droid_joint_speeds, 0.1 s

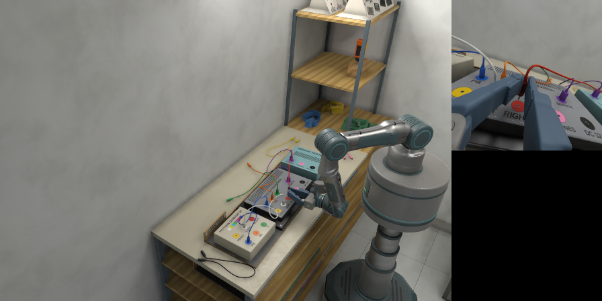R joints -37 81 120 -125 99 16, 521 116 111, 95 -29 -5, -29 -96 1, 8. Torso joints 337. Base. Camera 360 1611 1325, 26 -79 -55, -95 -30 -2

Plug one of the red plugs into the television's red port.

[0.00, 0.00, 0.00, 0.00, 0.00, 0.00, 0.94, 0.000, 0.000, 0.000, 0.00]
